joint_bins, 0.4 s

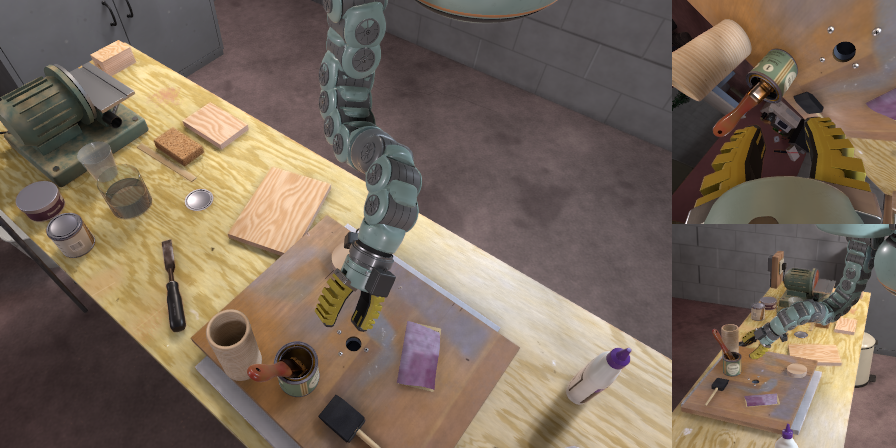R joints -88 3 9 26 -17 -30 1, 432 390 187, 58 40 -71, -81 21 -55, 44. Torso joints 821. Camera 571 688 872, -23 -55 -80, -92 40 -1

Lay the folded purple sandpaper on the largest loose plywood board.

108 127 142 126 153 129 67 124 128
